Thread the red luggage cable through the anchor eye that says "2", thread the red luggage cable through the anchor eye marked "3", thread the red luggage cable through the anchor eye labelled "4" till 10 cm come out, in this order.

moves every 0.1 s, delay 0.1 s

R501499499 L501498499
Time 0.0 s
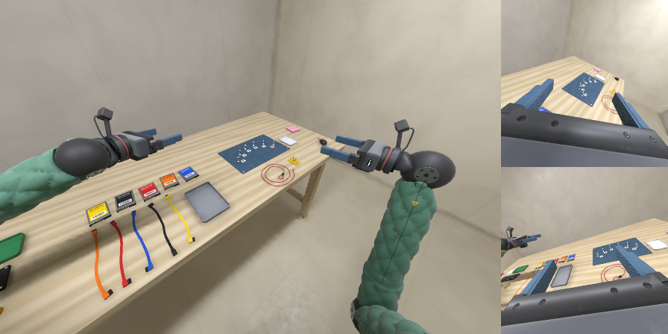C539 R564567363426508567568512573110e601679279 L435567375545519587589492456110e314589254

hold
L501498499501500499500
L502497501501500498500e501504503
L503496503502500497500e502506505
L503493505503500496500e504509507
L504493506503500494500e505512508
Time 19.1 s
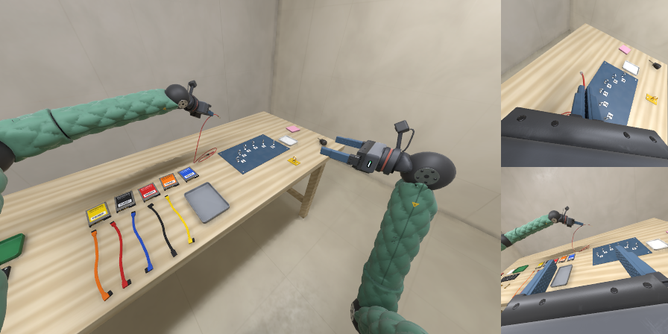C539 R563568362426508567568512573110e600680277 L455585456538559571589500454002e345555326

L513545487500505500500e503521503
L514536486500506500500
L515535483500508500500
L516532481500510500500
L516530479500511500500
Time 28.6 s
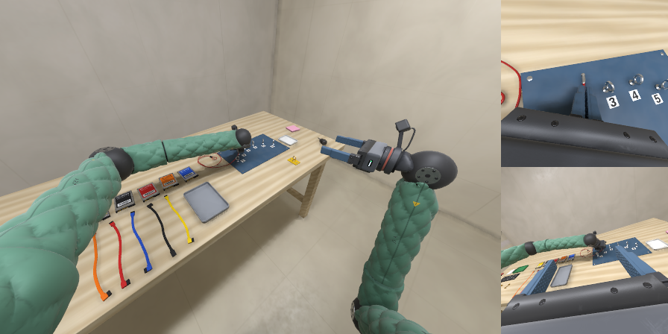C539 R563567362426508567568512573110e600679278 L484640465483572567597500525002e391584355

hold
hold
hold
hold
hold
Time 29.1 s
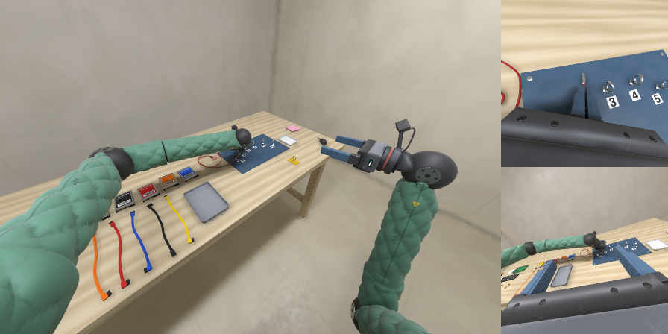C539 R563567362426508567568512573110e600679278 L484640465483572567597500525002e391584355

L498498499
hold
hold
hold
L500498498501504500500e501499501
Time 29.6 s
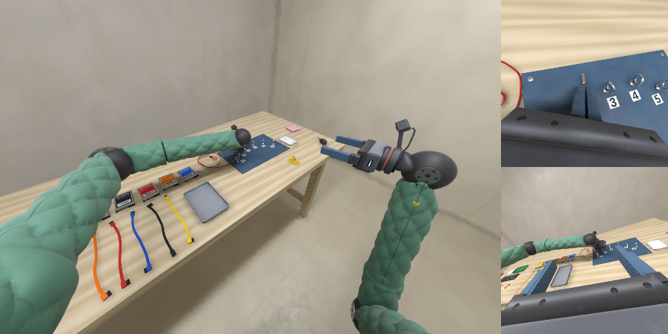C539 R563567362426508567568512573110e600679278 L483639465483572567597500525002e391584355

L502497498502510500500
L503496497502519500500
L504496496503526500500
L505495495504529499500
L505495494504529499500e477495489
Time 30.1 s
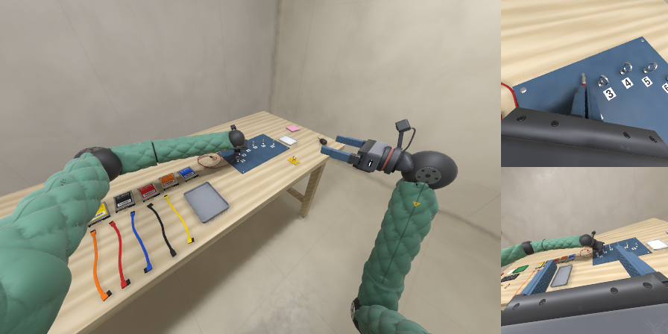C539 R563567362426508567568512573110e600679278 L485638464503569572600500496002e383582352

L506495494503530499500e479491490
L507494494503529499500e484489493
L505494494503524499500e488489495
L503495495503518499500
L502497496501511499500
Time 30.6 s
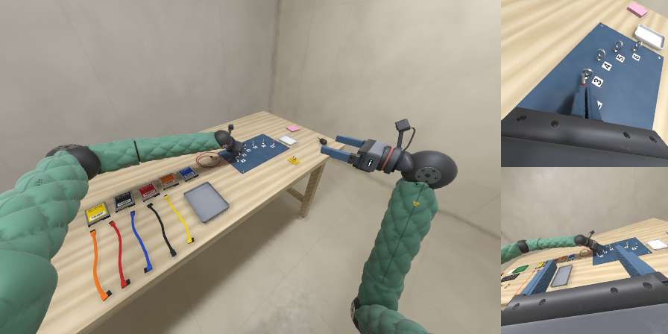C539 R563567362426508567568512573110e601678278 L488636462537565566587500452002e372577347

L501498497500505500500
hold
hold
hold
hold
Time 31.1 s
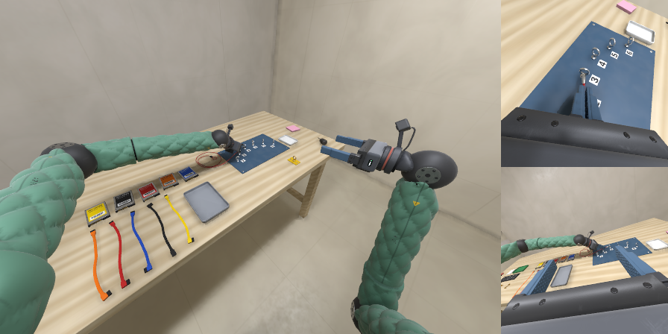C539 R563567362426508567568512573110e601678278 L489636461542564564584500446002e371575346

L502498501502500499500
L504498503503499498500
L505498506
L504499508501501499500
L504500511501502500500
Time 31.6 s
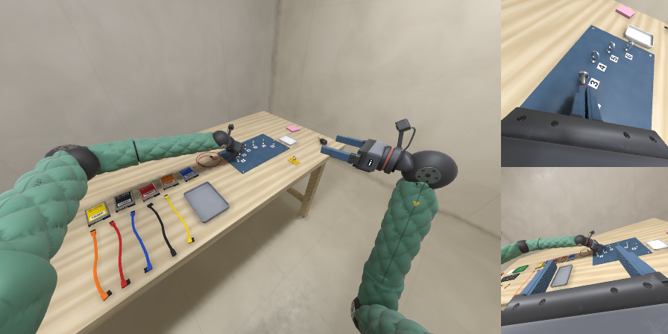C539 R563567362426508567568512573110e601678278 L490636463542562566584500446002e372577346

L504502512501503500500
L504501513501503500500
L502501510500502500500e514494509
L501500506e512497507
L500500502500501500532
